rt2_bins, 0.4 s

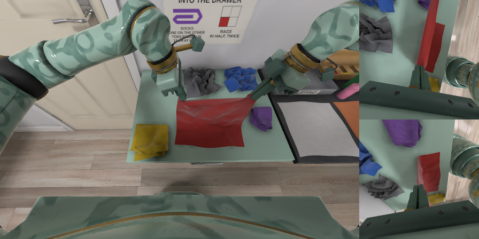R 447 -239 938, -1 33 -94, -100 -1 0, 2. L 445 -10 939, 0 -35 -94, -100 0 1, 1. Base. Head 0 60. Camera 168 0 1272, 50 0 -87, 0 -100 0

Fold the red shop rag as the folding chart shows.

0 146 128 116 128 128 125 253 149 128 117 127 126 126 254 128 128 128 128 128
